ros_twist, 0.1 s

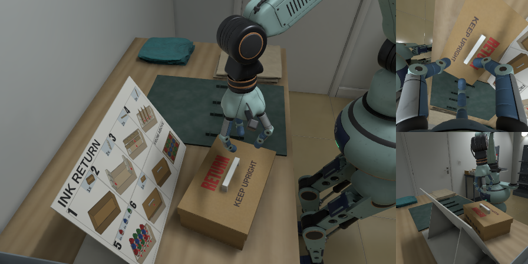R 404 305 214, -12 5 -99, 96 -24 -13, 50, tips 0 -33 147, 28 16 147, -28 16 147. Base. Camera 418 824 732, 13 -71 -69, -98 -17 -1

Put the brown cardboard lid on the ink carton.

twist: {linear: {x: -0.030, y: -0.024, z: 0.058}, angular: {x: 0.00, y: 0.00, z: 0.00}}
gripper: {position: 0.050}
thumb: {thumb_x: 0.000, thumb_y: 0.000, thumb_z: 0.000}
index: {index_x: 0.000, index_y: 0.000, index_z: 0.000}
middle: {middle_x: 0.000, middle_y: 0.000, middle_z: 0.000}
cmd_vel: {linear: {x: 0.000, y: 0.000}, angular: {z: 0.00}}
